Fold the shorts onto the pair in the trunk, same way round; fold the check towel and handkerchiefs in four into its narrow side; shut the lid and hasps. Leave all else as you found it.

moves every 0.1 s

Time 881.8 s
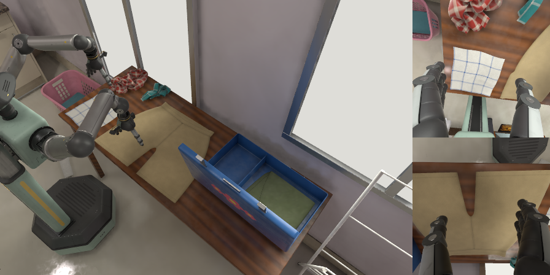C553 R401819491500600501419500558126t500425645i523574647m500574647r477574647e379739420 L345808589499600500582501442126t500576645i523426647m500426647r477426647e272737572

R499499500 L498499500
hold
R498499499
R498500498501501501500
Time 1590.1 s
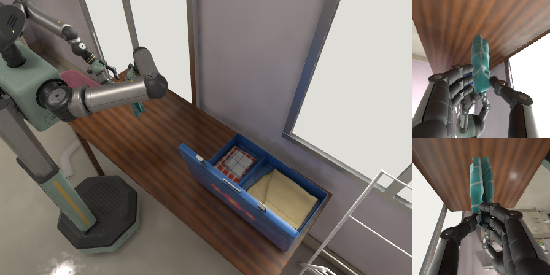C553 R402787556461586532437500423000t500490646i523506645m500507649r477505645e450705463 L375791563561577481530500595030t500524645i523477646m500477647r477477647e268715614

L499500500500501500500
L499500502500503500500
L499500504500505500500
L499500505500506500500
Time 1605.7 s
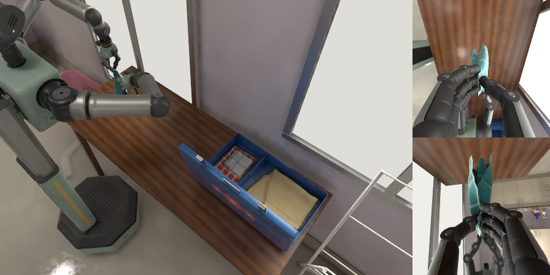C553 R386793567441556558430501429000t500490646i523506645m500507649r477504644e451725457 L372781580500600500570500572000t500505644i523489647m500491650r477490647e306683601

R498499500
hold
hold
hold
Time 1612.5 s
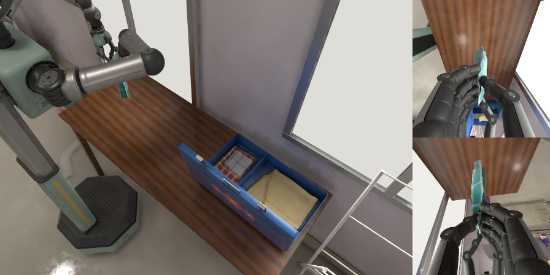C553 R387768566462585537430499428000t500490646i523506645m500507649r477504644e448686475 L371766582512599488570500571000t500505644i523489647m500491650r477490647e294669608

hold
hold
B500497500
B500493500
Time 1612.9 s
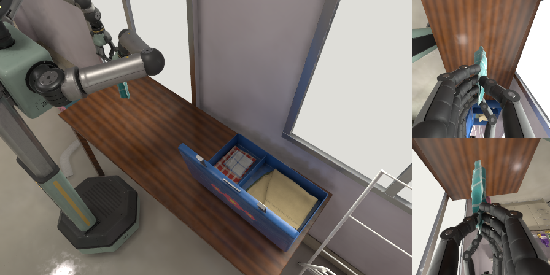C553 R387768566462585537430500428000t500490646i523506645m500507649r477504644e448686475 L371766582512598488570500571000t500505644i523489647m500491650r477490647e294669608

B501488501
B501482501
B501477502
B502472502
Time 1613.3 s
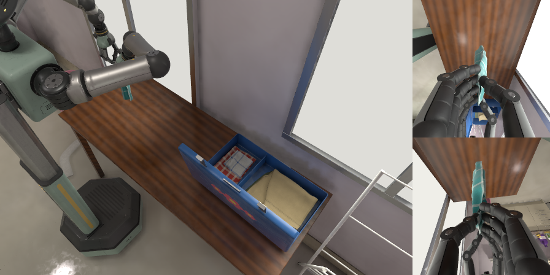C553 R394768561462585536431500428000t500490646i523506645m500507649r477504644e454686471 L377766577512599488570500572000t500505644i523489647m500491650r477490647e299669603

B502467502
B502462502
B502458503
B503455503
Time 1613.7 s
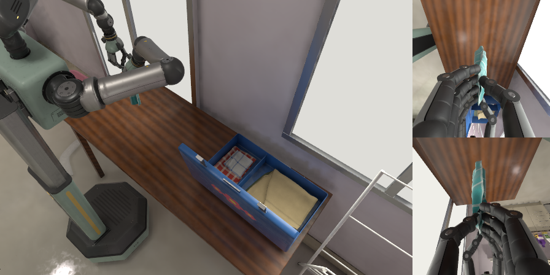C553 R407768551461585536431499428000t500490646i523506645m500507649r477504644e467686462 L390766567512599488569500572000t500505644i523489647m500491650r477490647e311669593

B503450503
B503446503
L501499498500500500500 B503444504
B503440504
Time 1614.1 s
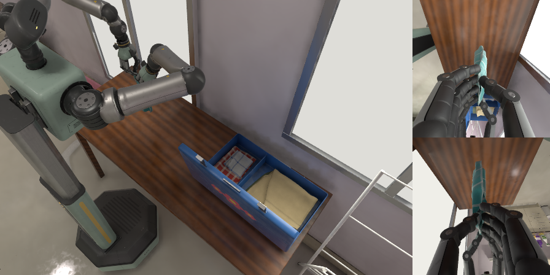C553 R425768538461585536432500427000t500490646i523506645m500507649r477504644e486686450 L409766553513598488568500573000t500505644i523489647m500491650r477490647e329669579

B503438504
B504435504
B504433504
B504432504
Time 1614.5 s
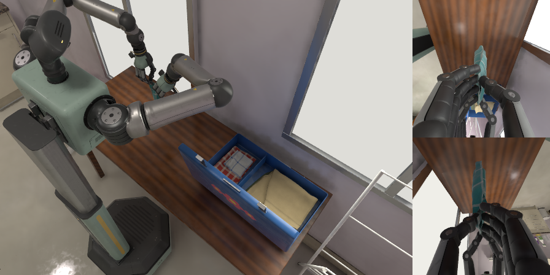C553 R448768522460585535433500426000t500490646i523506645m500507649r477504644e509686435 L431766537513598488567500574000t500505644i523489647m500491650r477490647e350669563

B504432504
B504431505
B504430505
B504430505
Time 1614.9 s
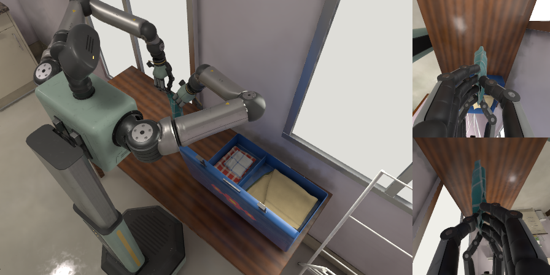C553 R472768505460585535434500425000t500490646i523506645m500507649r477504644e534686419 L455766520513598488566500575000t500505644i523489647m500491650r477490647e374669545

B504431504
B504431504
B503433504
B503435504
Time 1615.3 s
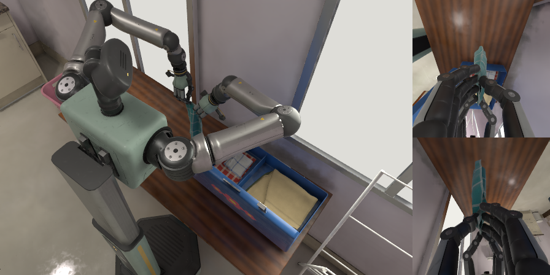C553 R496768489459585534435499424000t500490646i523506645m500507649r477504644e559686404 L479766504513599489565500576000t500505644i523489647m500491650r477490647e397669527

B504438504
B504439504
B503443504
B503446503
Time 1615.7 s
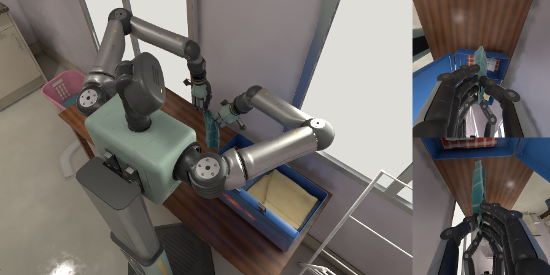C553 R515768477459585534436499423000t500490646i523506645m500507649r477504644e582686391 L497766492513599489565500576000t500505644i523489647m500491650r477490647e418669512

B503450503
B502454503
B502458503
B502462502
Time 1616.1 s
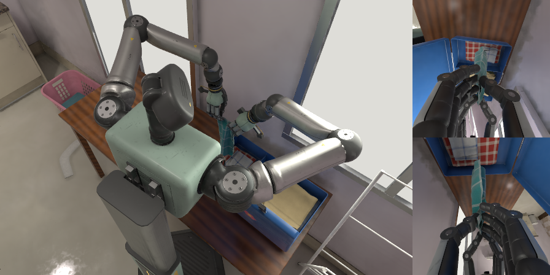C553 R533768465459585534436500423000t500490646i523506645m500507649r477504644e599686381 L515766480513599489564500577000t500505644i523489647m500491650r477490647e434669501

B502467502
B502471502
B502476502
B501481501
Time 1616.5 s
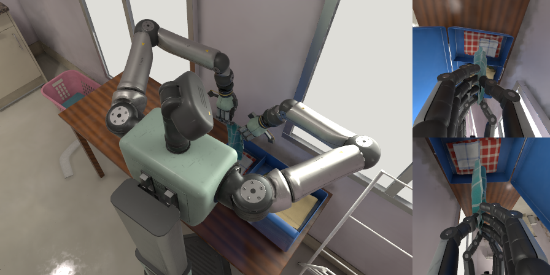C553 R542768460458585533437499422000t500490646i523506645m500507649r477504644e610686375 L524766474513599489563500577000t500505644i523489647m500491650r477490647e445669494

B500487501
B500492501
hold
hold
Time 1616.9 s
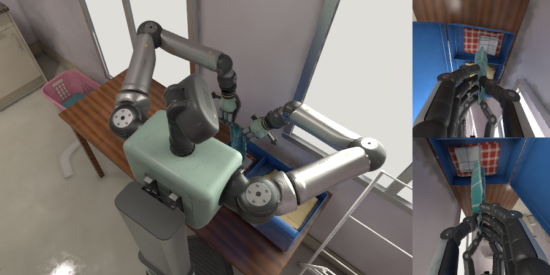C553 R545768457458585533437500422000t500490646i523506645m500507649r477504644e614686373 L527766472513599489563500577000t500505644i523489647m500491650r477490647e448669491

hold
hold
hold
hold
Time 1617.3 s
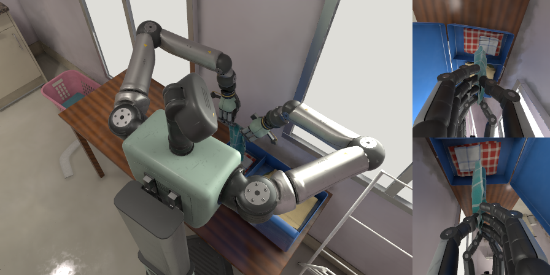C553 R545768458458585533437499422000t500490646i523506645m500507649r477504644e613686373 L527766472513598489563500577000t500505644i523489647m500491650r477490647e448669491

hold
hold
hold
hold
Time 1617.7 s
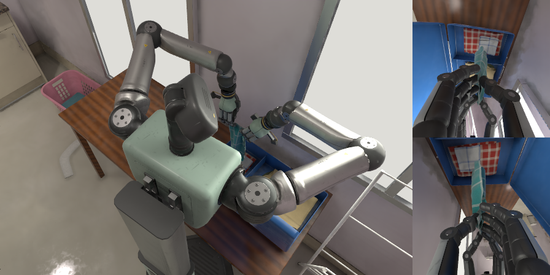C553 R545768458458585533437500422000t500490646i523506645m500507649r477504644e613686373 L527766472513598489563500577000t500505644i523489647m500491650r477490647e448669491

hold
hold
hold
R499502499 L500502499
R499506500 L500506500
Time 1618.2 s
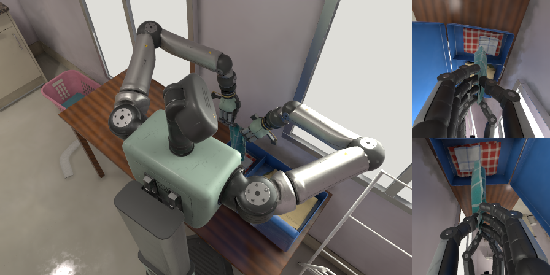C553 R545769458458585533437499422000t500490646i523506645m500507649r477504644e613686373 L527767472513598489563500577000t500505644i523489647m500491650r477490647e448669491

R500510500500501500500 L500510501500501500500
R500512500 L501513502
R500515500500502499500 L502516502500501499500
R500519500 L501519502500502499500
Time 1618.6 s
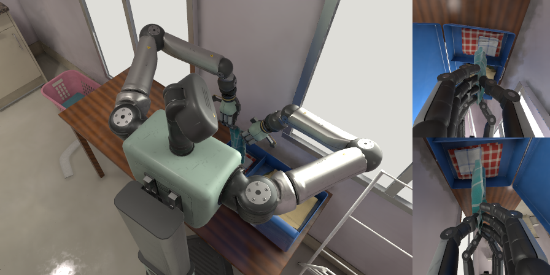C553 R545775458460585534435500424000t500490646i523506645m500507649r477504644e613690374 L528773473514598488565500576000t500505644i523489647m500491650r477490647e450673492

R500522500500502499500 L500521501500502499500
R499523499500502499500 L501523501500502499500
R499523499500502500500 L501524501500502499500
R499523499500502500500 L500523500
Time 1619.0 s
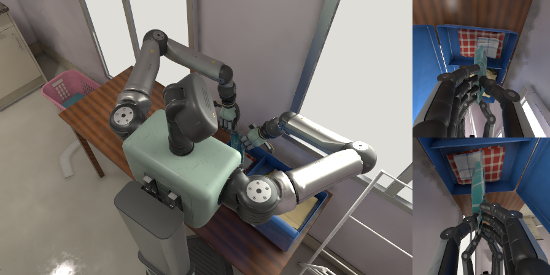C553 R545786459461585535433500426000t500490646i523506645m500507649r477504644e613696376 L529784474514598488567500574000t500505644i523489647m500491650r477490647e452679493

R499522498e497509507 L498522499500501500500
R498521497e497509506 L498522497e508510500
R497520497 L497521497e505511501
R497519496 L497520497e504513501
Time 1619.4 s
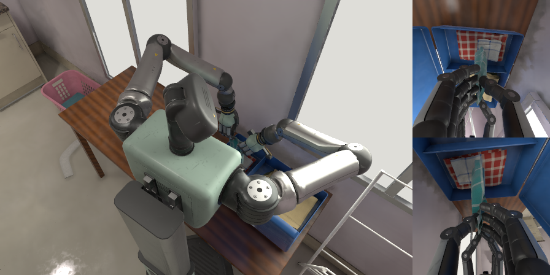C553 R545796458461585535433500426000t500490646i523506645m500507649r477504644e612701378 L528794474514598487568500574000t500505644i523489647m500491650r477490647e454684494

R497517496 L496518496
R496515495 L496515495499500500500
R495512495499500500500 L495513495
R494510494498500500500 L494511494499500501500
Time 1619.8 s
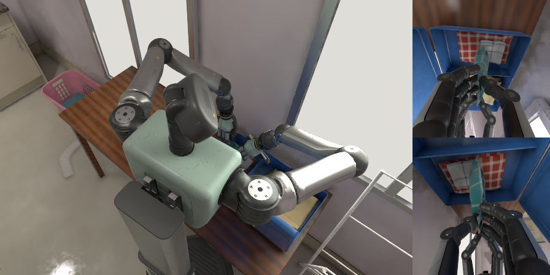C553 R543802456461586534433499426000t500490646i523506645m500507649r477504644e611705378 L526801472513598486568501574000t500505644i523489647m500491650r477490647e454689494

R493509492498500501500 L493510492498500501500
R492508491498500501500 L492509492
R492508491 L492508491498500500500
R492508491498500501500 L492508491498500501500
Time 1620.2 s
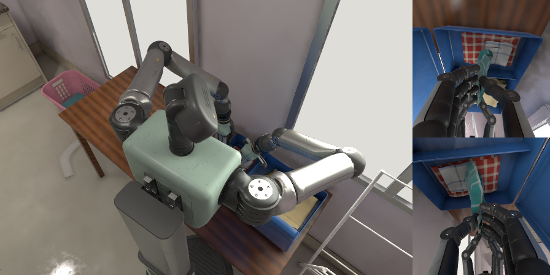C553 R540806453461586532433497426000t500490646i523506645m500507649r477504644e610708379 L524804469513598484568504573000t500505644i523489647m500491650r477490647e454692495

R492508490 L491509491498499501500
R492509491498500501500 L492510491498500501500
R492509491498500501500 L492511491498500502500
R492510491498500502500 L492511491
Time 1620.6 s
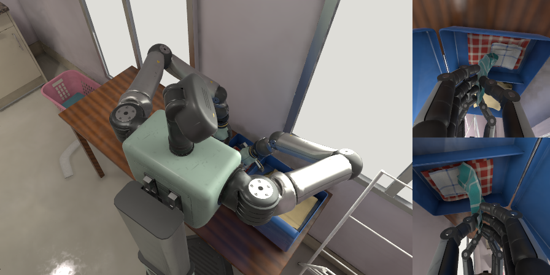C553 R537810450459586529433493426000t500490646i523506645m500507649r477504644e610711379 L520809465510598481567507573000t500505644i523489647m500491650r477490647e453696495

R492510490 L491511491499500501500
R492510490499500502500 L491511491498500502500
R491510490498500502500 L492511491498500502500
R492510491498500501500 L492511491498500501500
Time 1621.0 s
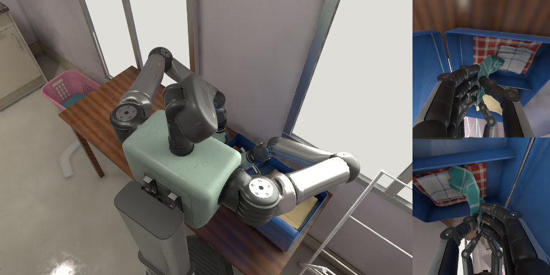C553 R533816445456586526433489426000t500490646i523506645m500507649r477504644e609715379 L516815461508597478567511573000t500505644i523489647m500491650r477490647e453700495

R492510491498500501500 L491511491498500501500
R491511490498500502500 L491511491498500502500e503506499
R491510491498500502500e497506503 L492511491498500502500e505506498
R492510491498500501500 L492512491498500502500
